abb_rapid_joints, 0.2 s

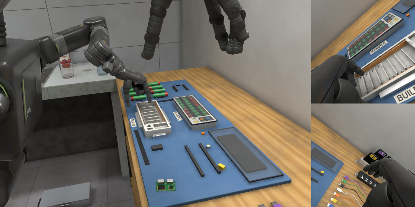R joints 150 66 -92 102 -83 97 -144, 445 -340 338, 0 0 -100, 100 0 0, 96, tips 15 -12 123, 21 106 124, 4 106 125, -13 107 122, -28 104 102. L joints 114 46 -101 140 54 -87 98, 422 134 60, 7 2 -100, -100 -2 -7, 43, tips 15 -7 126, 15 -86 128, 6 -44 73, -10 -40 65, -21 -39 59. Torso joints 168. Base. Camera 330 -665 407, 17 90 -41, 98 -21 -5
T_ROB_R: MoveAbsJ [149.7,66.4,-92.3,102.4,-83.4,97.4,-143.5], vmax, fine, tool0;
T_ROB_R: g_MoveTo 96.0;
T_ROB_R: Set_thumb [15.0,-12.0,123.1];
T_ROB_R: Set_index [21.1,105.6,124.2];
T_ROB_R: Set_middle [4.0,106.3,125.3];
T_ROB_R: Set_ring [-12.5,106.7,121.6];
T_ROB_R: Set_little [-28.1,104.3,102.2];
T_ROB_L: MoveAbsJ [113.9,46.1,-101.3,140.4,53.7,-87.2,98.1], vmax, fine, tool0;
T_ROB_L: g_MoveTo 43.1;
T_ROB_L: Set_thumb [15.3,-6.7,126.2];
T_ROB_L: Set_index [15.5,-86.1,128.1];
T_ROB_L: Set_middle [6.2,-43.6,73.0];
T_ROB_L: Set_ring [-10.0,-40.4,65.1];
T_ROB_L: Set_little [-21.2,-39.3,58.7];
Set_torso [168.0];
Set_base [0.0,0.0,0.0];

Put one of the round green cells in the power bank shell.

T_ROB_R: MoveAbsJ [149.8,66.3,-92.2,102.3,-83.3,97.6,-143.6], vmax, fine, tool0;
T_ROB_R: Set_thumb [14.9,-12.0,123.1];
T_ROB_L: MoveAbsJ [114.9,58.5,-101.8,140.5,55.4,-80.9,86.8], vmax, fine, tool0;
T_ROB_L: g_MoveTo 31.7;
T_ROB_L: Set_thumb [15.8,-22.5,124.4];
T_ROB_L: Set_index [15.9,-72.6,126.2];
T_ROB_L: Set_middle [6.2,-43.5,71.8];
T_ROB_L: Set_ring [-10.0,-40.4,63.3];
T_ROB_L: Set_little [-20.8,-39.3,57.9];
Set_torso [167.0];
